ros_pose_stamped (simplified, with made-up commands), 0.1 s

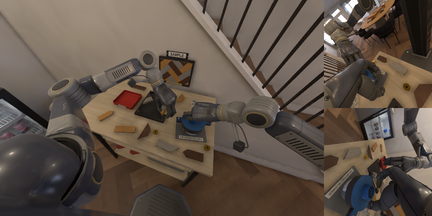R 455 -18 159, 56 13 -82, -22 97 0, 68, tips 15 5 125, 23 88 125, 6 88 125, -10 40 66, -21 39 60. L 430 133 162, 0 -1 -100, 41 91 0, 37, tips 14 -21 124, 24 -73 125, 6 -73 125, -10 -40 66, -21 -39 60. Base. Head 20 47. Camera 109 27 557, 64 23 -73, 34 -94 0
right_pose: {position: {x: 0.4546, y: -0.0181, z: 0.1586}, orientation: {x: -0.107, y: 0.948, z: 0.033, w: 0.298}}
right_gripper: {position: 0.0679}
right_thumb: {thumb_x: 0.0151, thumb_y: 0.0050, thumb_z: 0.1245}
right_index: {index_x: 0.0234, index_y: 0.0877, index_z: 0.1254}
right_middle: {middle_x: 0.0064, middle_y: 0.0882, middle_z: 0.1255}
right_ring: {ring_x: -0.0099, ring_y: 0.0403, ring_z: 0.0659}
right_little: {little_x: -0.0215, little_y: 0.0389, little_z: 0.0595}
left_pose: {position: {x: 0.4302, y: 0.1334, z: 0.1616}, orientation: {x: 0.209, y: 0.978, z: -0.002, w: 0.001}}
left_gripper: {position: 0.0370}
left_thumb: {thumb_x: 0.0144, thumb_y: -0.0210, thumb_z: 0.1241}
left_index: {index_x: 0.0241, index_y: -0.0727, index_z: 0.1249}
left_middle: {middle_x: 0.0063, middle_y: -0.0732, middle_z: 0.1255}
left_ring: {ring_x: -0.0098, ring_y: -0.0404, ring_z: 0.0658}
left_little: {little_x: -0.0210, little_y: -0.0393, little_z: 0.0595}
base: {forward: 0.0000, left: 0.0000, turn_left: 0.000}
head: {pan: 0.351, tilt: 0.821}

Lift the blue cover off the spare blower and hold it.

right_pose: {position: {x: 0.4551, y: -0.0169, z: 0.1559}, orientation: {x: -0.105, y: 0.948, z: 0.034, w: 0.300}}
right_gripper: {position: 0.0677}
right_thumb: {thumb_x: 0.0152, thumb_y: 0.0049, thumb_z: 0.1245}
right_index: {index_x: 0.0234, index_y: 0.0879, index_z: 0.1254}
right_middle: {middle_x: 0.0064, middle_y: 0.0884, middle_z: 0.1255}
right_ring: {ring_x: -0.0099, ring_y: 0.0403, ring_z: 0.0657}
right_little: {little_x: -0.0212, little_y: 0.0388, little_z: 0.0593}
left_pose: {position: {x: 0.4323, y: 0.1316, z: 0.1580}, orientation: {x: 0.215, y: 0.977, z: 0.000, w: -0.001}}
left_gripper: {position: 0.0367}
left_thumb: {thumb_x: 0.0146, thumb_y: -0.0217, thumb_z: 0.1242}
left_index: {index_x: 0.0241, index_y: -0.0723, index_z: 0.1248}
left_little: {little_x: -0.0216, little_y: -0.0393, little_z: 0.0599}
head: {pan: 0.350, tilt: 0.821}
